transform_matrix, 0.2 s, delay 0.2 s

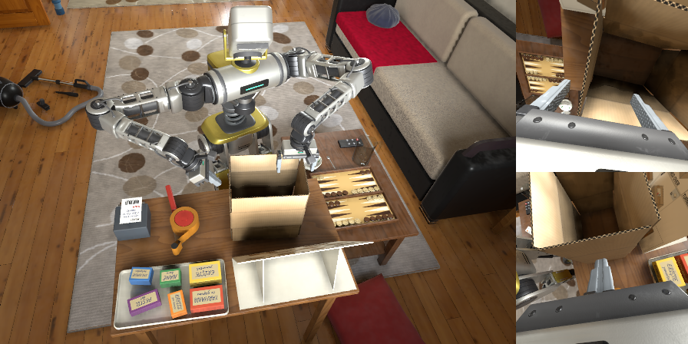R 314 -258 257, 24 51 -82, 91 -42 0, 0. L 400 8 276, 0 0 -100, -42 -91 0, 110. Base. Camera 1025 -552 1215, -54 35 -76, 50 86 4
right matrix: 0.344 0.909 0.235 0.314 0.749 -0.417 0.515 -0.258 0.566 -0.001 -0.824 0.257; gripper: 0.000
left matrix: 0.909 -0.417 -0.004 0.400 -0.417 -0.909 0.003 0.008 -0.005 -0.002 -1.000 0.276; gripper: 0.110
base: 0.000 0.000 0.000

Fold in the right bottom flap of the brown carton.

right matrix: 0.343 0.909 0.239 0.314 0.745 -0.417 0.521 -0.258 0.573 -0.001 -0.820 0.255
left matrix: 0.908 -0.418 0.001 0.399 -0.418 -0.908 0.001 0.008 0.000 -0.002 -1.000 0.276
base: 0.000 0.000 -0.001
